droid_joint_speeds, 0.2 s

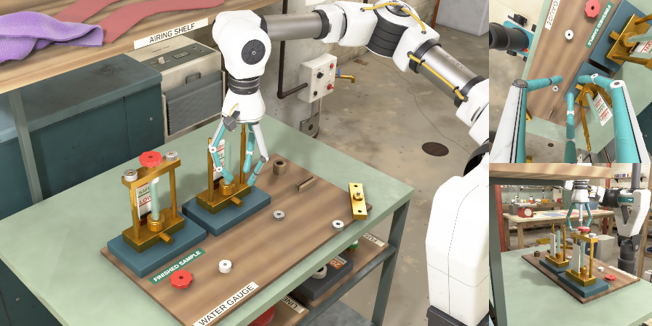R joints 110 12 -92 82 -74 94 -106, 491 88 175, 0 -1 -100, 100 -6 0, 37, tips 0 -25 200, 21 12 199, -22 13 199. Torso joints 336. Base. Camera -220 805 889, 58 -59 -56, -70 -71 2

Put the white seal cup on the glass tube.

[-0.17, -0.37, -0.09, -0.01, -0.15, -0.21, 0.25, 0.78, 0.000, 0.000, 0.000, 0.000, 0.000, 0.000, 0.000, 0.000, 0.000, 0.000, 0.000, 0.000, 0.00]
